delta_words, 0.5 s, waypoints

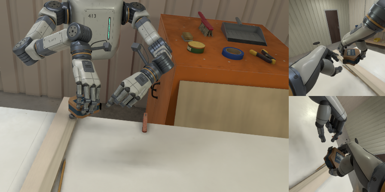R -122 542 778, -18 97 -19, 59 -5 -81, 66, tips 16 6 124, 21 85 126, 4 89 125, -12 91 121, -28 83 109. L -40 534 787, -61 77 -17, 25 39 89, 10, tips 16 -29 125, 15 -64 126, 6 -43 74, -10 -40 66, -21 -39 60. Camera 797, 7 53 84, 99 -12 0

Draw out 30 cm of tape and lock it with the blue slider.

R up 1 away 1 tipaway 0 close 15t499532495i499483499m500489499r500496500l500501500 L left 30 down 15 near 5 tipnear 1 open 1t500500500i500500500m500500500r500500500l500500501
